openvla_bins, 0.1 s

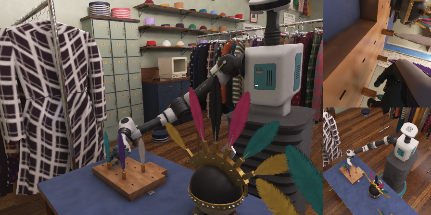R -222 245 1002, -61 64 -46, 67 13 -73, 14, tips 15 27 124, 15 67 125, 6 43 74, -10 40 66, -22 39 60. Base. Camera 506, -5 -98 -21

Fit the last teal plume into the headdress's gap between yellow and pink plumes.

126 130 127 128 128 128 37 128 128 128 128 128 128 128 128 128 128 128 128 128 128 128 128 128 128
